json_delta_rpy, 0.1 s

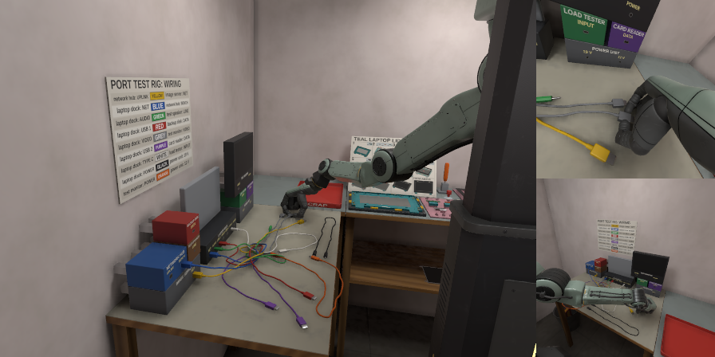R 600 539 -2, -21 15 -97, 57 82 0, 6, tips 23 37 128, 25 72 130, 8 52 80, -13 49 72. Base. Camera -743 310 545, 94 23 -27, 24 -97 1

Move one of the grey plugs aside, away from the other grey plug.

{"arm": {"position": {"x": 0.1, "y": 0.1, "z": 2.6}, "grip": 0.00, "middle": {"middle_x": 0.0, "middle_y": 0.5, "middle_z": -1.5}, "ring": {"ring_x": 0.0, "ring_y": 0.4, "ring_z": -1.4}}}
